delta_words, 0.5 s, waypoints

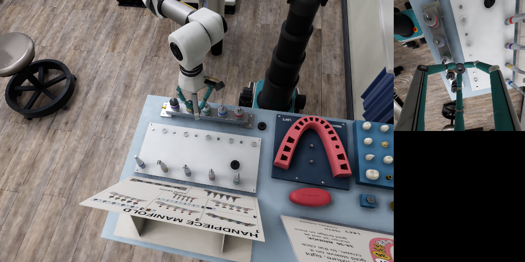R -58 765 466, -1 100 -1, -83 -1 -56, 24, tips 0 -16 199, 16 9 199, -17 10 200. Base. Camera 868, -7 89 45, 100 8 0

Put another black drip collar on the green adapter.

R right 30 down 2 away 38 tipaway 0 close 14t500506498i490495497m512493496 B500500500
